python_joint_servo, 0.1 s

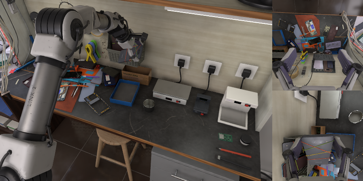R joints 133 -5 71 -26 -36 -70, 764 -261 1060, 48 -28 -83, -88 -12 -47, 74. L joints 157 0 69 0 -88 0, 564 249 1266, 0 0 -100, 0 100 0, 96. Torso joints 620. Camera 8 -573 1598, 66 29 -70, 38 -93 -2
right.servo_j([2.319, -0.092, 1.233, -0.447, -0.634, -1.230])
right.gripper.move(0.074)
left.servo_j([2.739, 0.000, 1.196, 0.000, -1.541, 0.000])
left.gripper.move(0.096)
torso.move(0.620)

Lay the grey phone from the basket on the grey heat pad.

right.servo_j([2.299, -0.005, 1.223, -0.392, -0.729, -0.995])
right.gripper.move(0.060)
